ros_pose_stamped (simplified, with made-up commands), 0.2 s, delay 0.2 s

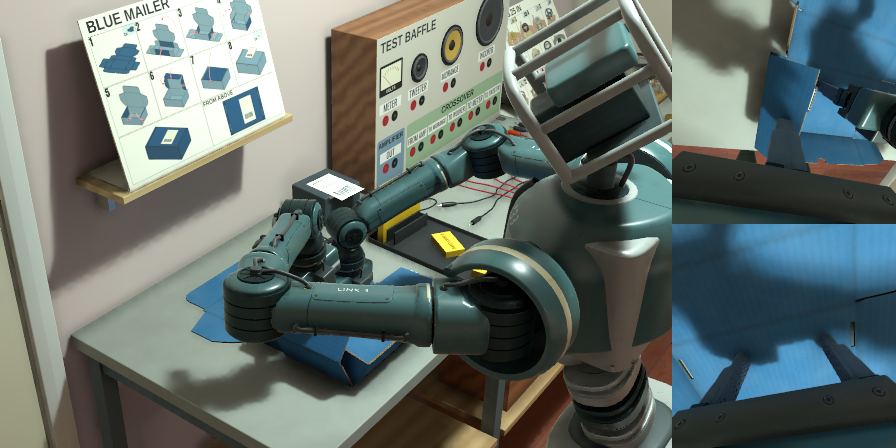R 499 -46 815, 0 0 -100, 1 -100 0, 90. L 457 97 930, 0 -16 -99, 0 -99 16, 0. Base. Camera -376 1104 1858, 53 -68 -50, -79 -61 -1
right_pose: {position: {x: 0.4992, y: -0.0462, z: 0.8147}, orientation: {x: 1.000, y: 0.004, z: 0.002, w: 0.000}}
right_gripper: {position: 0.0904}
left_pose: {position: {x: 0.4571, y: 0.0971, z: 0.9303}, orientation: {x: 0.997, y: 0.002, z: 0.001, w: 0.079}}
left_gripper: {position: 0.0000}
base: {forward: 0.0000, left: 0.0000, turn_left: 0.000}

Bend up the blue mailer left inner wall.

right_pose: {position: {x: 0.4940, y: -0.0460, z: 0.8082}, orientation: {x: 1.000, y: 0.007, z: -0.005, w: 0.004}}
right_gripper: {position: 0.0903}
left_pose: {position: {x: 0.4620, y: 0.0986, z: 0.9634}, orientation: {x: 0.999, y: 0.002, z: -0.001, w: 0.032}}
left_gripper: {position: 0.0400}
base: {forward: 0.0002, left: -0.0001, turn_left: 0.000}
